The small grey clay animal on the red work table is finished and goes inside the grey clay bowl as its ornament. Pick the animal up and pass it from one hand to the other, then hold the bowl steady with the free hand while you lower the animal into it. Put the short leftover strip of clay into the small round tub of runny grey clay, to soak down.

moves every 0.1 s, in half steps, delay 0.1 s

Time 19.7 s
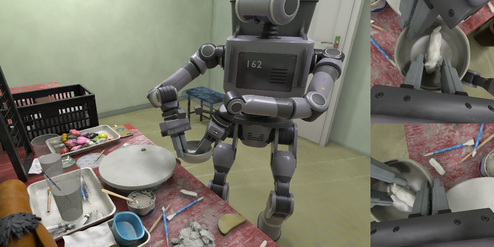C525 R504620438528588463420500440009e472593525 L517618447452587509518500598033e613579457

L533446496501500503500
L546450492500500504500
L554460490501500505500e553512477
L549470491501500505500
L539480493501500505500
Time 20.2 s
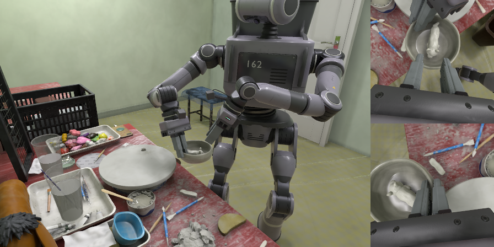C525 R504620438528588463420500440009e472593525 L526606446450586509518500598033e622577452

L523488497
L510496499
hold
hold
R480498502501502498500
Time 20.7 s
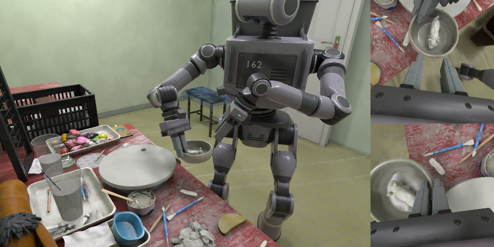C525 R504620438528588463420500440009e472593525 L532603445448585509518500598033e628579450

R459498504501506498500
R432498505501510498500
R421500505503512499500
R405498505503514499500
R398498505501516498500
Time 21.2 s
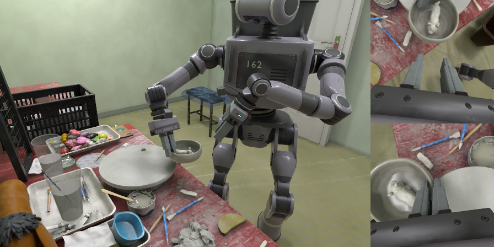C525 R492620439526589462417500445009e469590528 L532603445448585509518500598033e627579450

R390496506501516498500
R394498508503516499500
R392498507503516499500
R392498507501516498500
R396498507501516498500
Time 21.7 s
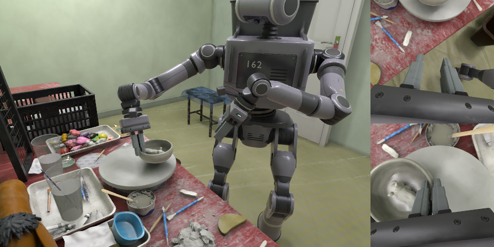C525 R464620440520589460410502457009e465585531 L532603445448585509518500598033e627579450

R396498507503516499500
R408502507503514499500
R425508505500510500500
R452518502500506500500
R477526500500504500500
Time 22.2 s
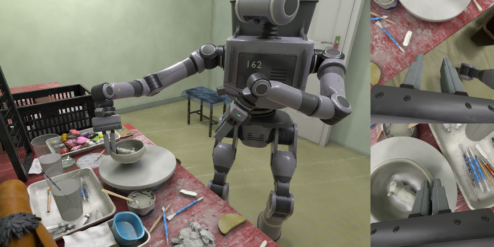C525 R439622441516590459405503469009e464580527 L532603445448585509518500598033e627579450

R497528498
R500526500500500500516
R501514498500500500500
hold
hold
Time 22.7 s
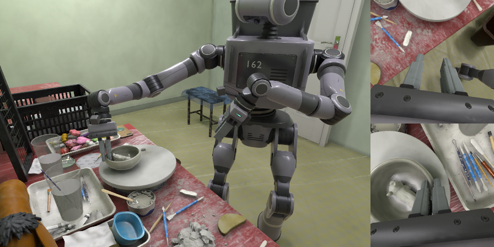C525 R436628441515590458405502470015e465581525 L532603445448585509518500598033e627579450

hold
hold
R502478501e502500501
R502454501
R506434501500498500500
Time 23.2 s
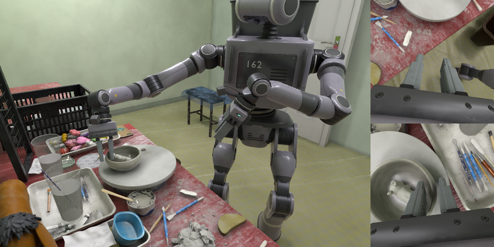C525 R436626441515590459405502470025e465581525 L532603445448585509518500598033e627578450

R517432498500494500503
R551450488501482503500
R587480479501472503505
R608502473502464501500
R613508473502462501507 L500500500
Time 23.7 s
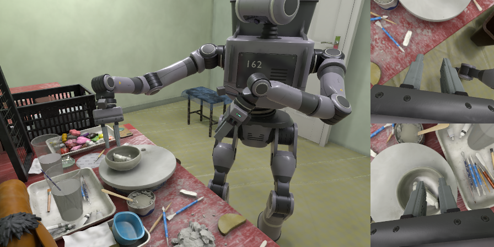C525 R446613439518590461408501460025e464579525 L532603445448585509518500598033e627578450

R610508474501462503500
R613508473501462503500
R610510474502464501500e528520461
R613512473502462501504e532520456
R606520476501462503500e534518457
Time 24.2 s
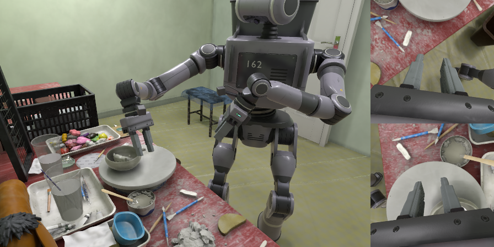C525 R476615432529591470427500432032e470583518 L532603445448585509518500598033e627579450

R599532477501464503500
R588552480502466501500
R575568483502468501500
R561576487502470501500
R548572489501474503500
